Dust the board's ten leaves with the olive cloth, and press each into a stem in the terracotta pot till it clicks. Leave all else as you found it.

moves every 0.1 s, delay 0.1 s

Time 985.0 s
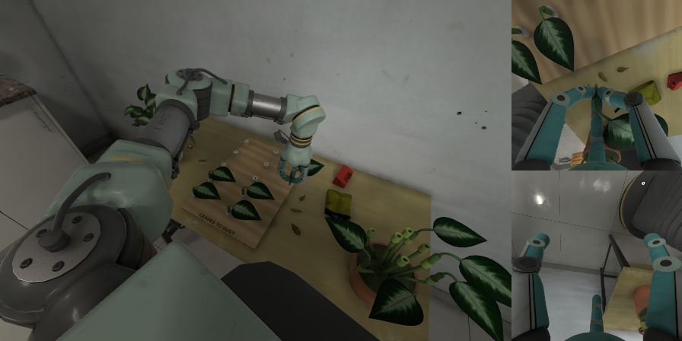C546 R616621207500600500435500576142t500418647i571541647m429541647e608549138 L527627368496600500535501593005t500510646i509494646m491495646e459552361 E540546

L548474449499477499500
L548475449500476499500
L548476449500476499500
L547478449499475499500
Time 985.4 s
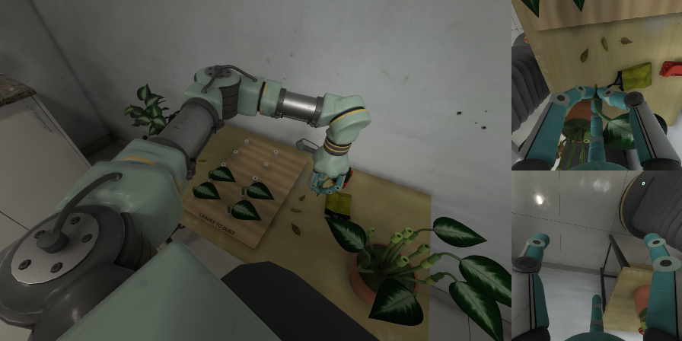C546 R615621207500600500435500576142t500418647i571541647m429541647e607549138 L548617347498600499503501600005t500509646i509494646m491495646e479550358 E540546

L546480450499474499500
L542484454499474499500
L537488460499475499500
L530493467499477500500
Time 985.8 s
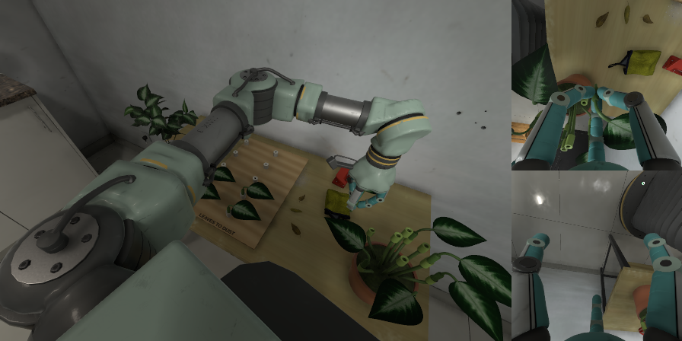C546 R615621207500600500435500576142t500418647i571541647m429541647e607549138 L564611330499600498471502596005t500509646i509494646m491495646e497550352 E540546

L523497474499480500500
L515500482499486500500
L509503489499493499500i482512488m518508489
L504504495
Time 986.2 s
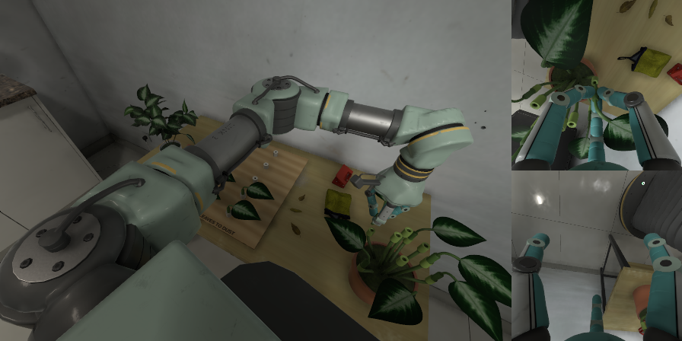C546 R615621207500600500435500576142t500418647i571541647m429541647e607549138 L571611323499600497453502588005t500510646i510494646m490495646e504551348 E540546

L501503497500500499500
hold
hold
L499499500
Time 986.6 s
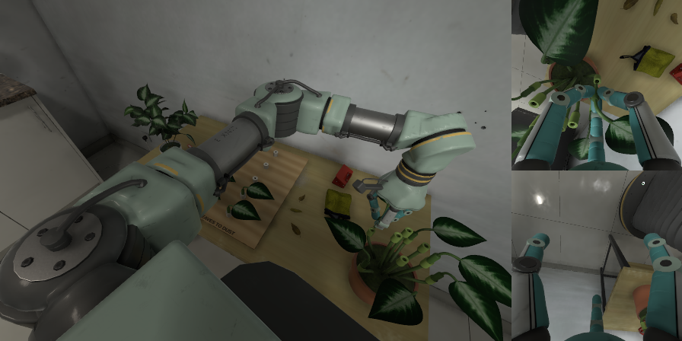C546 R615621207500600500435500576142t500418647i571541647m429541647e607549138 L572612322500600497453503588006t500510646i510494647m490494646e505553347 E540546

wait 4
L497498500
hold
L497499501i481511487
hold
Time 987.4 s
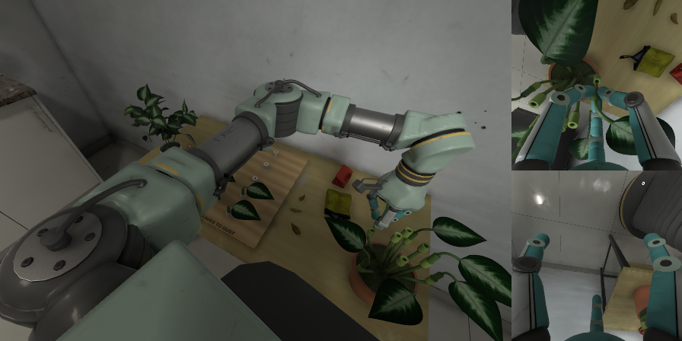C546 R615621207500600500435500576142t500418647i571541647m429541647e607549138 L572612322500600496453503588006t500510646i510494647m490494646e505552347 E540546

hold
hold
L499503499501499500500
L499507499501498499500
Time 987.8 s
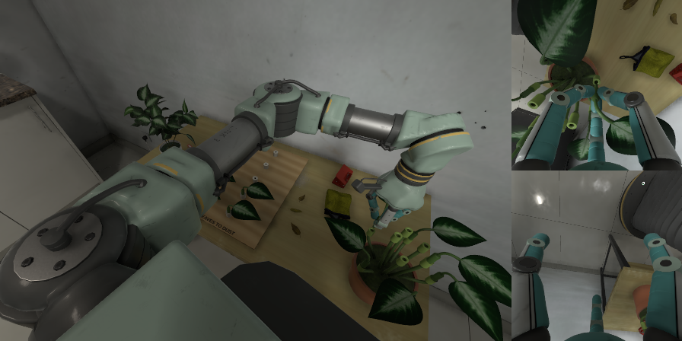C546 R615621207500600500435500576142t500418647i571541647m429541647e607549138 L572612322500600497453503588006t500510646i510494647m490494646e505553347 E540546

L499510499
L499509500
L499509500
L499508500
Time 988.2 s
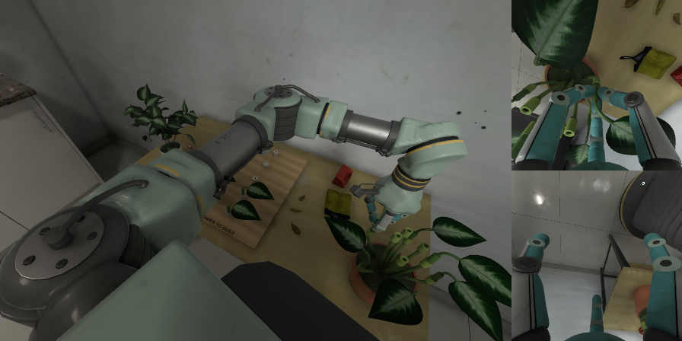C546 R615621207500600500435500576142t500418647i571541647m429541647e607549138 L572616322500600497451503587006t500510646i510494647m490494646e505555347 E540546

Li480510487m519508488
hold
L498499499
hold
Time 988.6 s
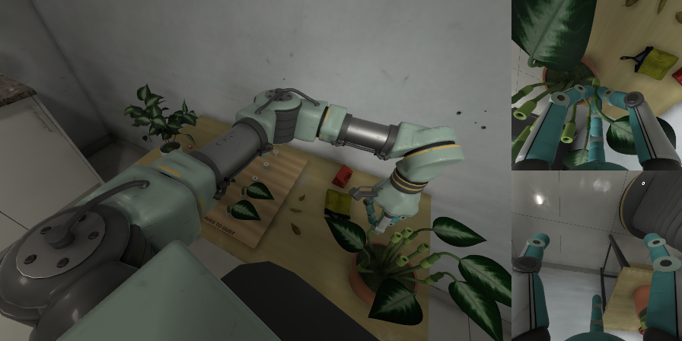C546 R615621207500600500435500576142t500418647i571541647m429541647e607549138 L572618322500600497451503587006t500510646i510494647m490494646e505556347 E540546

hold
L498503500
L498507500
L498509500
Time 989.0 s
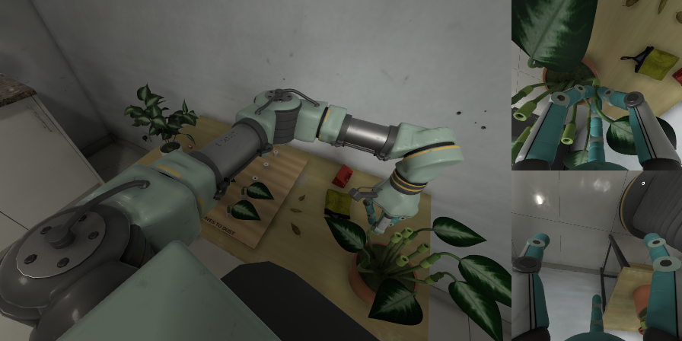C546 R615621207500600500435500576142t500418647i571541647m429541647e607549138 L572619322501600497451503587006t500510646i510494647m490494646e505557347 E540546

L499509500
L499508500
L498510500
hold
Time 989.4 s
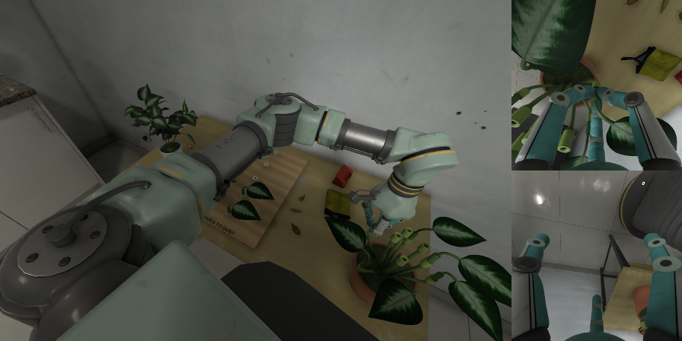C546 R615621207500600500435500576142t500418647i571541647m429541647e608549138 L572621322501600497451503587006t500510646i510494646m490494646e505559347 E540546

L498509500
Li482511488m518511488
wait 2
L498502500
L498496500
L498496500
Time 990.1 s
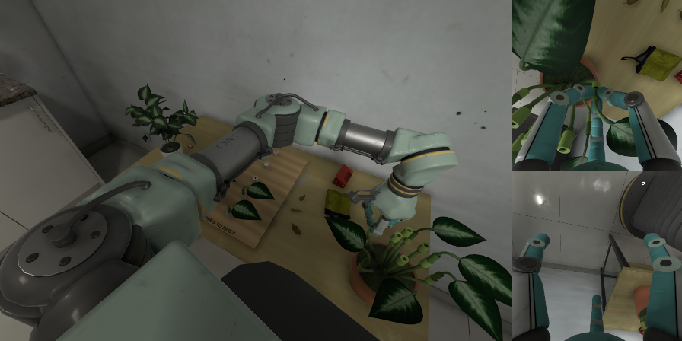C546 R616621207500600500435500576142t500418647i571541647m429541647e608549139 L572621322501600497451503587006t500509646i510494646m490494645e505558347 E540546

L498496499
hold
hold
L498498500t500493497i490506495m510505495
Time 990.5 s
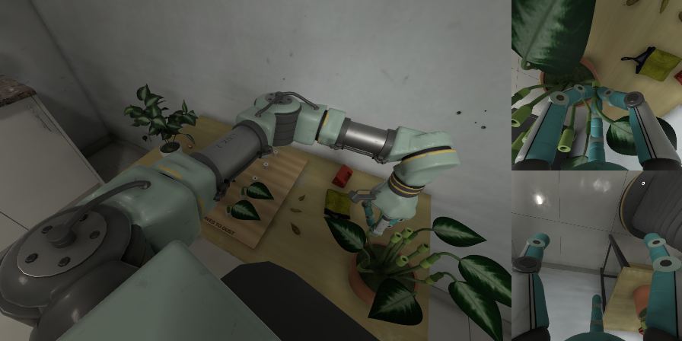C546 R615621207500600500435500576142t500418647i571541647m429541647e607549138 L572621322500600497451502587006t500510646i510494646m490494646e505558347 E540546

L498500499t500499500i500500501m501500500
L497500498t500501500i501499500m499499500
L496501496t500502499i502499499m498499499
L496501495t500503499i503498499m498499499
L496500495t500508500i507496500m495497500
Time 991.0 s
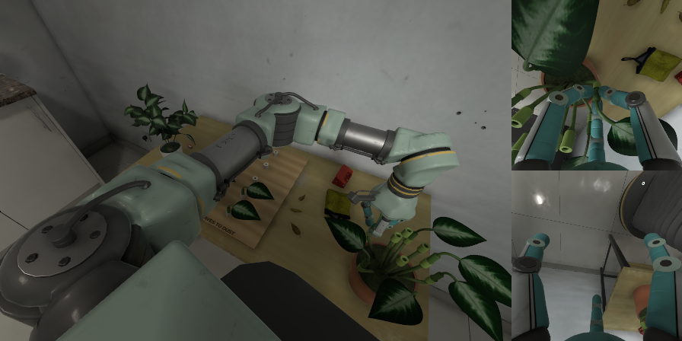C546 R615621207500600500435500576142t500418647i571541647m429541647e607549138 L571621321501600497451503587012t500513646i512493646m486493646e505558347 E540546

Lt500513500i508496501m491494500
Lt500510500
Lt500505500i504498500m496497500
Lm500500501
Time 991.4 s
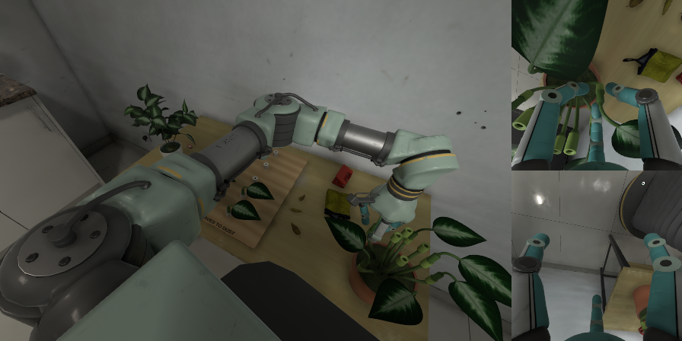C546 R615621207500600500435500576142t500418647i571541647m429541647e607549138 L571621320500600497451503587033t500525646i520488647m478487646e505559347 E540546

Lm501501500
L498496499
L498483499
L498468500
L495453503500501500500
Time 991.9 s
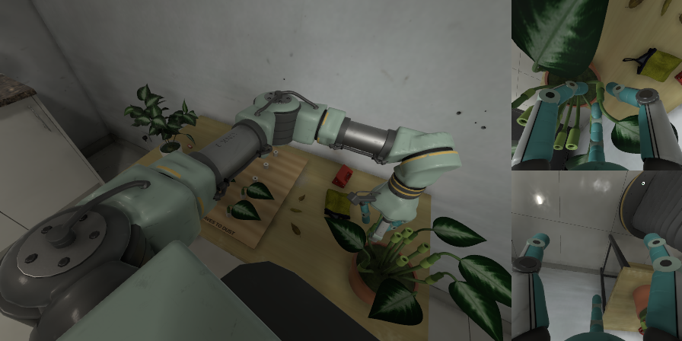C546 R615621207500600500435500576142t500418647i571541647m429541647e607549138 L571618320501600497451503587032t500525646i521488646m479488646e504558347 E540546

L487450507500504500500
L468462519501515500500
L449480532501527500500
L436497541501531501500t500496499i495503498m506503498
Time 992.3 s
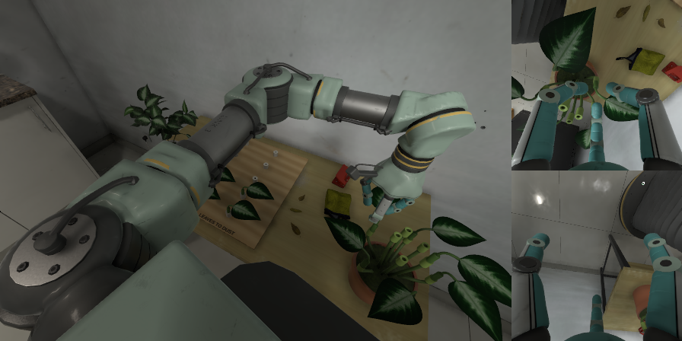C546 R615621207500600500435499576142t500418647i571541647m429541647e607549138 L564603325500600498461502592032t500525646i521488646m479488646e500546350 E540546

L432505544501529501500t500500501i499500500m501500500
L433511543501525501500t500495498i493504497m507504497
L434513542500523501500t500501500i501500501m499499501
L435515541500521501500i502499501m498499501
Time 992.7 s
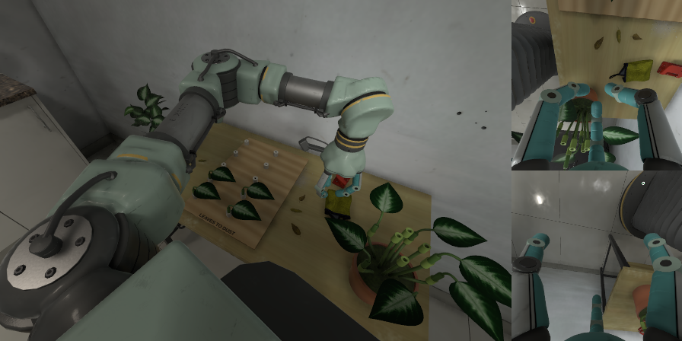C546 R615621207500600500435500576142t500418647i571541647m429541647e608549138 L538606342499600499500501600023t500521645i516491645m484491645e470543360 E540546

L434516542501520501500t500502501
L434517542501519501500
L434518542501519501500
L435519542500519501500
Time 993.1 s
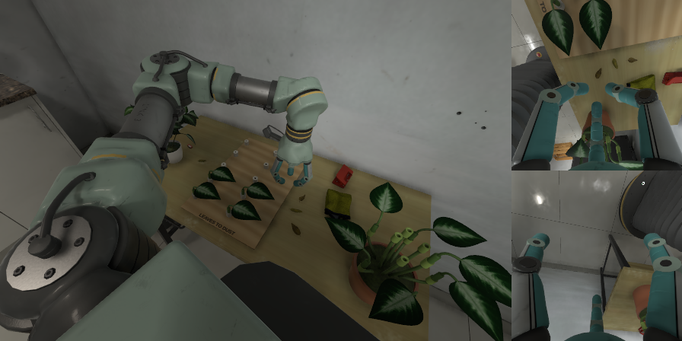C546 R616621207500600500435500576142t500418647i571541647m429541647e607549138 L517611355498600500521500598029t500523646i519489646m481489646e451544360 E540546

L435520542500519501500
L436521541500519502500
L436522541501519502500
L437522541501520501500
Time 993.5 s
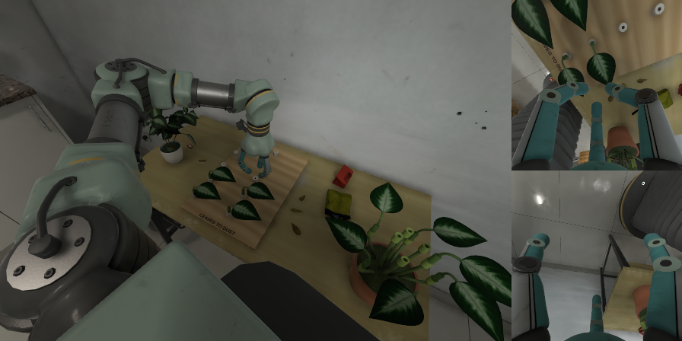C546 R616621207500600500435500576142t500418647i571541647m429541647e608549138 L493619371497600500544501590029t500523646i520489646m481489646e429547356 E540546

L436523541501521501500e464505485
L437524540500522501500t500496499i495503498m505503498e472505488
L439525539500523502500t500500501i499500500m500499500e479504490
L444526536501523502500t500495498i493504497m507504497
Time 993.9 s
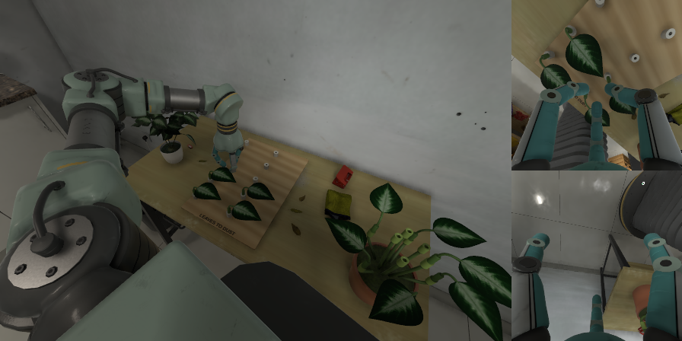C546 R616622207500600500435500576142t500418647i571541647m429541647e608549138 L470629386496600501566502575025t500521646i518490646m482490646e416549351 E540546

L450524532501523501500t500501500i502499501m498499501
L459522526501520501500t500501500
L467519520500517501500
L478515513
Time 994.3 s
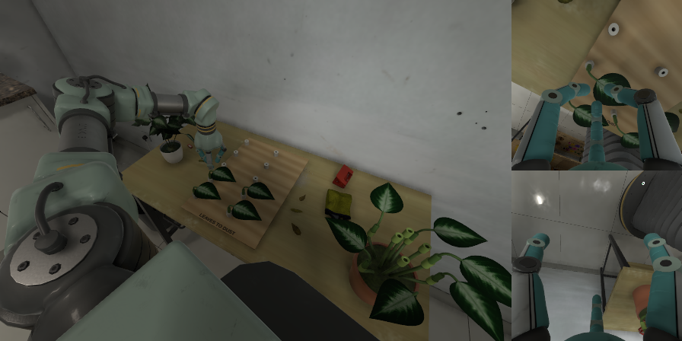C546 R616621207500600500435500576142t500418647i571541647m429541647e608549138 L452639398495600503585503553027t500522646i518489646m482489646e411552348 E540546

L486511507500505501500
L494507503
L497504501
hold
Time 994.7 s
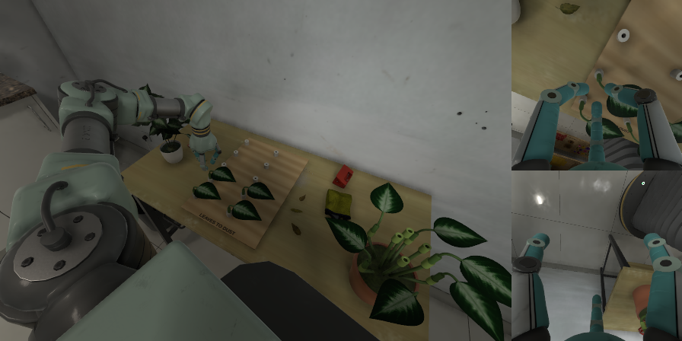C546 R616621207500600500435500576142t500418647i571541647m429541647e608549138 L448642400494600503587504549028t500522646i519489646m481489646e412553348 E540546

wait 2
L500499499
L500501499
L500511499500499500500
L500521499
